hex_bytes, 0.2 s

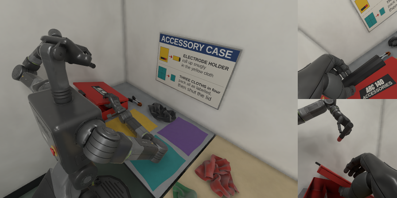R -282 597 853, -74 40 54, -10 -86 50, 33, tips 15 22 124, 21 71 126, 4 70 125, -12 71 122, -27 73 109. L -418 358 983, 15 98 14, -70 21 -68, 27, tips 16 -25 124, 21 -67 125, 4 -67 125, -12 -66 121, -27 -64 109. Base. Camera 1559, 3 55 83, 100 -5 0

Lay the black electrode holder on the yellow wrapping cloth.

7DD9147838008A0955D08800800800800800800800800800800800800800800800800800800800800800DEF800800800800800800800800800800800800800800800800800800
